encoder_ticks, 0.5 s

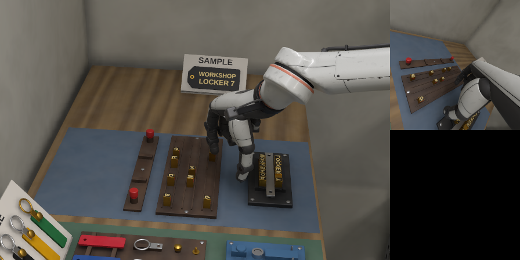R joints 2 -8 116 -45 48 39, 589 -88 69, 5 -3 -100, 81 -58 6, 51, tips 22 17 177, 22 117 178, 9 61 106, -14 57 94, -31 55 85. Torso joints 285. Base. Camera 212 959 799, 34 -79 -51, -91 -41 3
2075,1955,3367,1536,2593,2494,51,22,17,177,22,117,178,9,61,106,-14,57,94,-31,55,85,285,0,0,2048

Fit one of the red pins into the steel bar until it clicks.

2078,1998,3327,1694,2499,2293,25,22,35,177,22,101,178,9,61,106,-14,57,95,-30,55,85,285,0,0,2048
